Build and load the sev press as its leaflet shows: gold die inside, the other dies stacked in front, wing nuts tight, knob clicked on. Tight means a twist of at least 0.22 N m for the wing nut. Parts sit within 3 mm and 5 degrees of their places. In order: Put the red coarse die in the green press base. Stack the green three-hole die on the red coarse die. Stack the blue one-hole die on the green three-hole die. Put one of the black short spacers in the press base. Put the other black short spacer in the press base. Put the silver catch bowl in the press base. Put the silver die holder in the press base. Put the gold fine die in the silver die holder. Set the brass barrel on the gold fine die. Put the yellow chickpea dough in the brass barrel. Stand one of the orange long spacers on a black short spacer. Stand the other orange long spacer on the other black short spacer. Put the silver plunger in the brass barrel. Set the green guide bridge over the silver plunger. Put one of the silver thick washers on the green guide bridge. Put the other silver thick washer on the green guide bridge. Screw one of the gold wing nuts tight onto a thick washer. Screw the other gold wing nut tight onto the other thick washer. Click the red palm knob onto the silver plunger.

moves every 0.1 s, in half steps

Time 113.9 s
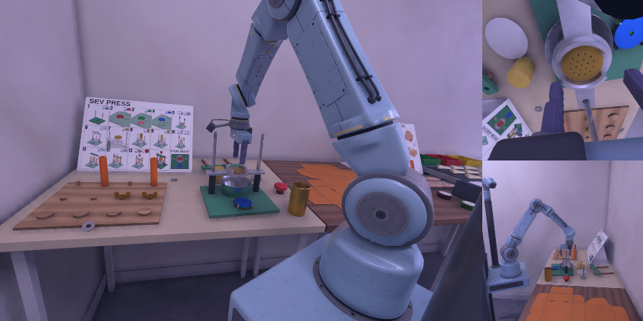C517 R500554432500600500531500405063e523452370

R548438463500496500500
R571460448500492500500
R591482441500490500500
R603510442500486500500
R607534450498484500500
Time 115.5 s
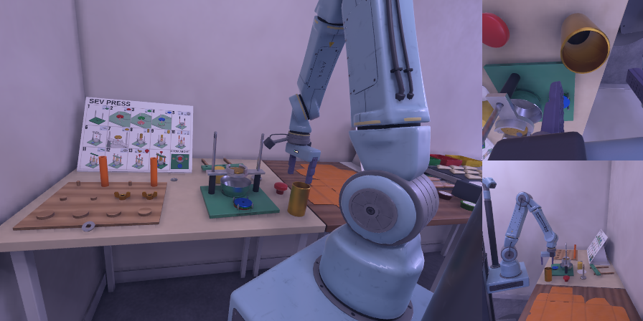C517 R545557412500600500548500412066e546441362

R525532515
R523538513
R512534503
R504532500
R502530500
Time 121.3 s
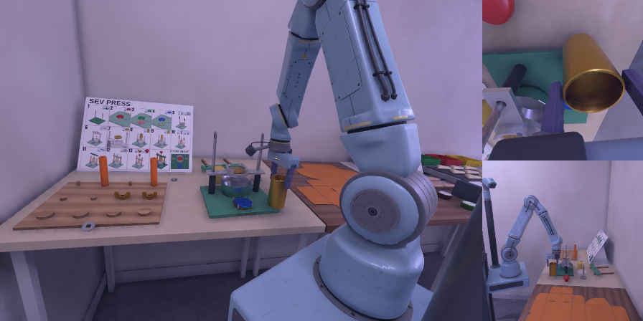C517 R533565416500600501547500412056e536447370

hold
hold
hold
R500500500500500498490
hold
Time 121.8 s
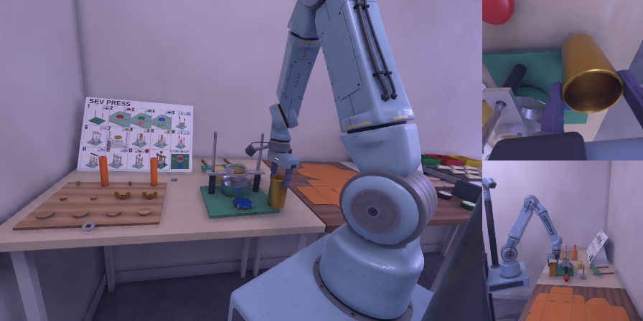C517 R533565416500600501547500412055e536447370

hold
hold
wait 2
R498478498500500500500
R494454498500502500500
R480432497500508500500
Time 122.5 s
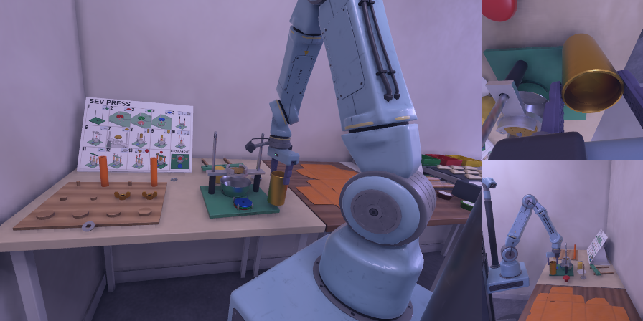C517 R532560416500600501547500412055e538445366

R464418496500512500500
R446414499500514500500
R432420504500514500500
R417434517500514500500
R409448527500512500500
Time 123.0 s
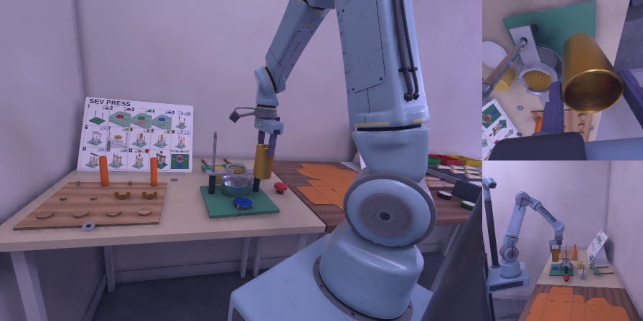C517 R517540417501600501535501406055e539441354

R412470535500508500500
R420490537500506502500
R442504529500504502500
R463512520
R480510509
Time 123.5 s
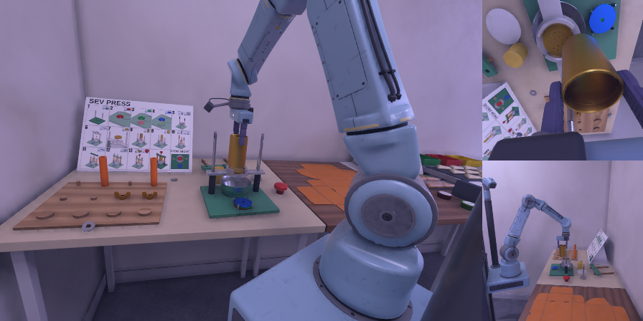C517 R498538424500600501530501405055e528446359

R490504505
R498500502
hold
hold
hold
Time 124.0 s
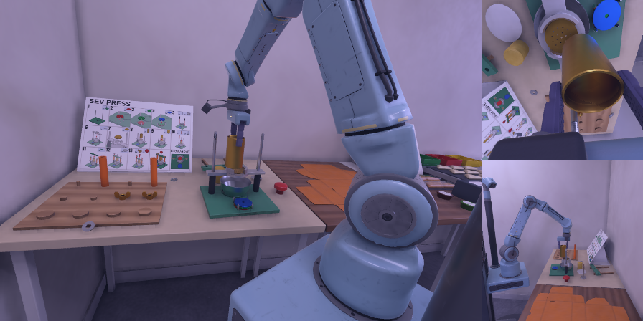C517 R497538425500600501530501405055e527447360

R507500516
R512504529
R514508535
R512508529
R507510518
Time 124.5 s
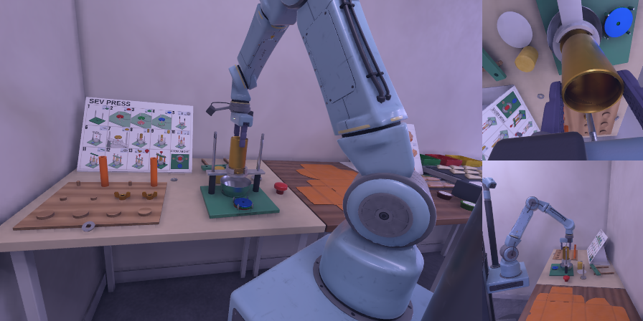C517 R500541432500600501530501405055e525449365

R502514508
R502516500
R502516500
hold
hold
hold
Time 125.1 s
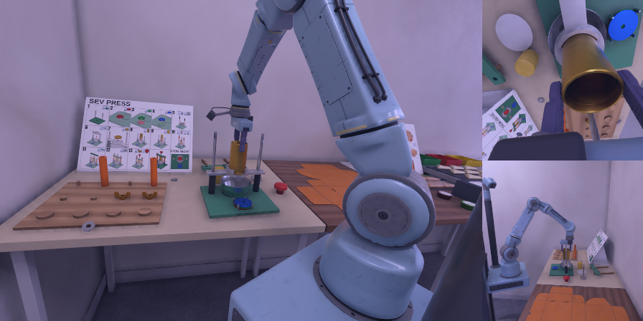C517 R500544433500600501530501405055e524450367

R500502500500500500510
R500502500500500500507
hold
hold
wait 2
R500484502
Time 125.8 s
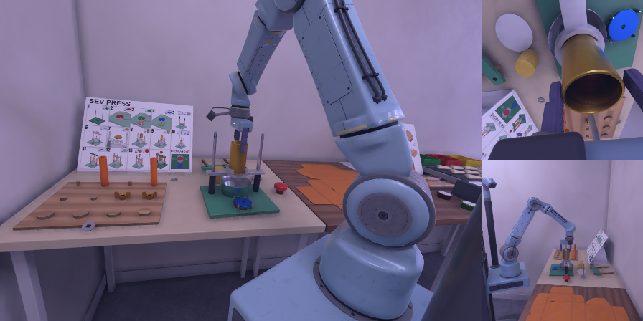C517 R500545433500600501530501405062e524450367

R498468502
R498458502
R498454504500496500500
R495456516500482500500
R488464531500464500491
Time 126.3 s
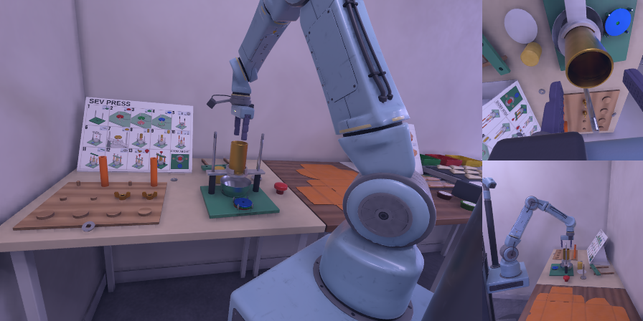C517 R500535434500600501533501406062e527448365

R477482549500446500500
R469500560500432500500
R464530564500424500500
R459556558500422500500
R458584544500424500500
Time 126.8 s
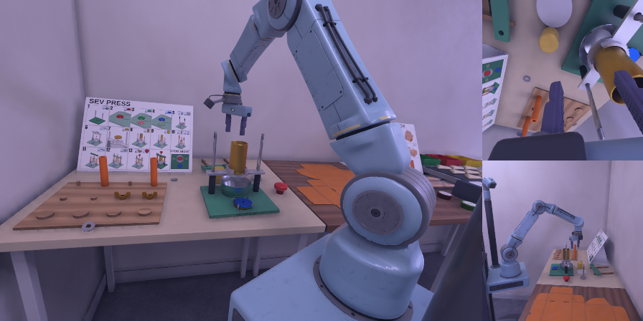C517 R492535448500600500579500439053e523457380

R458600528500432500500
R457606514500442502500
R460598502500452502500
R468576496500466500500
R476554493500478500500
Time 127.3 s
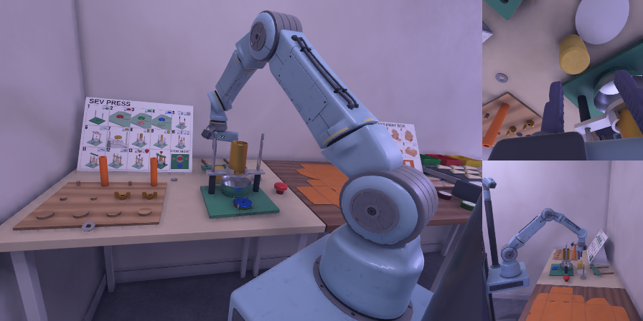C517 R481562453501600499600499492053e516471392

R486528497
R496510498
hold
hold
R502518500502498500497
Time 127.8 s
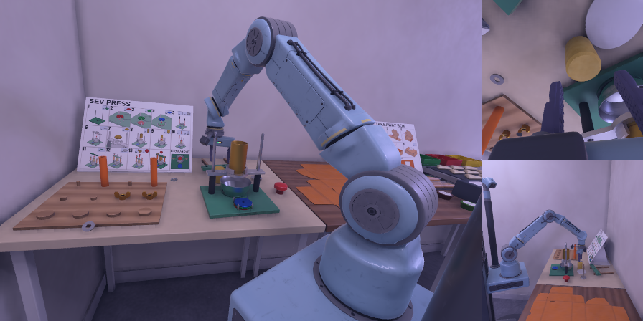C517 R479566453500600500600500497053e514472393

R504536500502498500497
R504540500502500500497
R504532500
R506518500
R506508500
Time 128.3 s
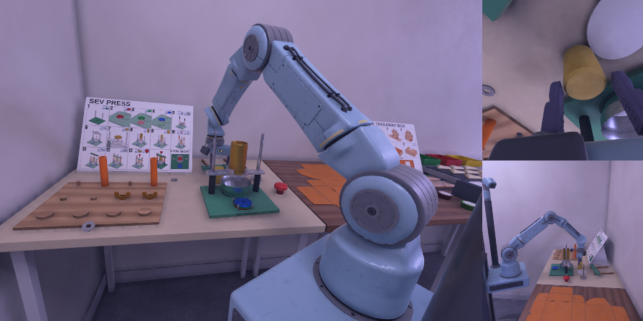C517 R480574453500600501600500497050e513475395

R506500500
hold
hold
R500500500500500500488
hold
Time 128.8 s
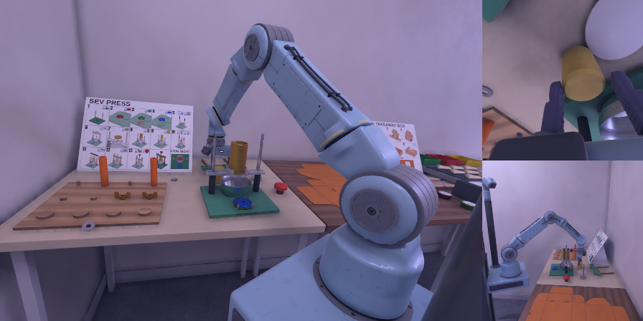C517 R481574452500600501600500497050e514475395

hold
hold
R500500500500500500494
hold
hold
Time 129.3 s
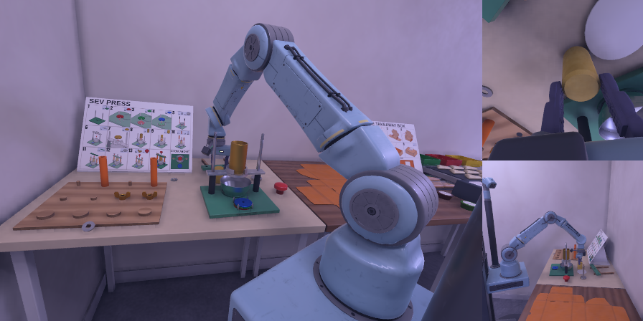C517 R481574452500600501600500497038e514475395

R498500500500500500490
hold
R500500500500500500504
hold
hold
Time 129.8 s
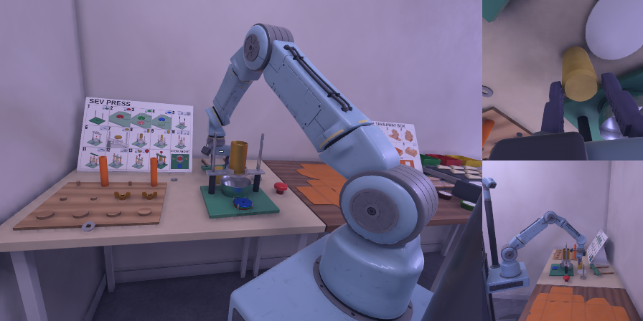C517 R481574452500600501600500497041e513475395

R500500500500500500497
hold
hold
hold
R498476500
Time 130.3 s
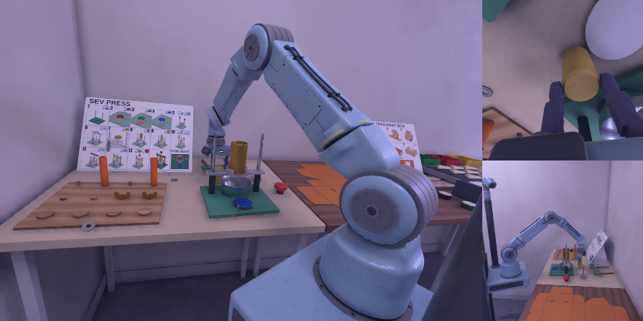C517 R481574452500600501600500497039e513475395

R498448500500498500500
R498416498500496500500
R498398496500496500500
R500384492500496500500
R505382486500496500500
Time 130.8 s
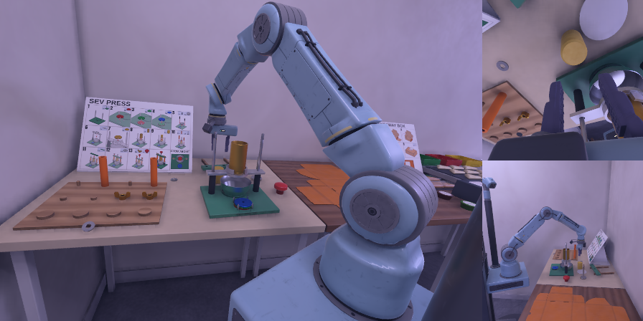C517 R480552451500600501600500500038e518465388

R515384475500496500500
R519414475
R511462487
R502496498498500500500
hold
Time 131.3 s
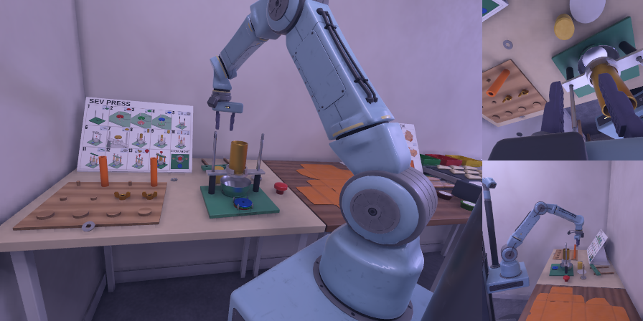C517 R483534447500600501600500502038e524457380

hold
R496522504500500500515
R491548511500502500500
R487576517
R485590517500504500500
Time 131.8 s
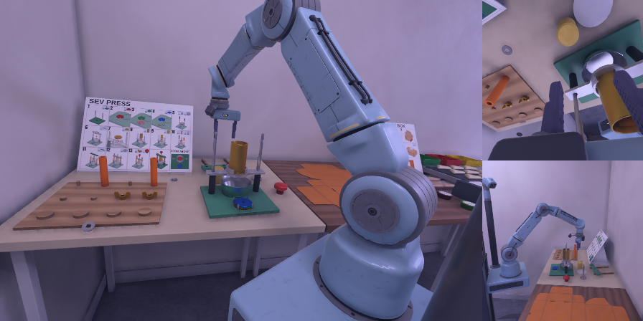C517 R481543449500600501600500501053e521461384

R487598515498506500500
R489592513
R494574508500504500500
R496552504
R498526500
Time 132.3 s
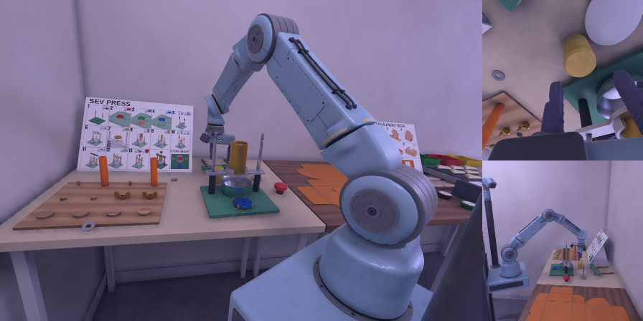C517 R479565452500600500600500497053e515472392

R500510500
hold
hold
R500520502
R502538502
